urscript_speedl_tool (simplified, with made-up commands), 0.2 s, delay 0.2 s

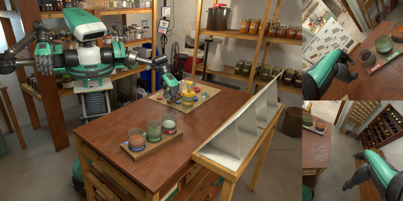R -527 327 1012, 0 100 0, 32 0 -95, 96, tips 15 -12 123, 21 106 124, 4 106 125, -13 107 122, -28 104 102. L 103 493 1013, 0 100 -1, -56 1 83, 15, tips 15 -25 123, 16 -66 124, 6 -43 73, -10 -40 65, -21 -39 59. Base. Camera 686, 0 45 89, 100 0 0

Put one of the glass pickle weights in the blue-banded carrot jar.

right: speedl(in_tool([0.000, 0.000, 0.000, 0.00, 0.00, 0.00]), a=5)
right: rq_move(0)
right: set_thumb([0.000, 0.000, 0.000])
right: set_index([0.000, 0.000, 0.000])
right: set_middle([0.000, 0.000, 0.000])
right: set_ring([0.000, 0.000, 0.000])
right: set_little([0.000, 0.000, 0.000])
left: speedl(in_tool([-0.231, 0.068, -0.029, 0.03, 0.00, -0.20]), a=5)
left: rq_move(195)
left: set_thumb([0.000, 0.000, 0.000])
left: set_index([0.000, 0.000, 0.000])
left: set_middle([0.000, 0.000, 0.000])
left: set_ring([0.000, 0.000, 0.000])
left: set_little([0.000, 0.000, 0.000])
set_base([0.000, 0.000, 0.00])
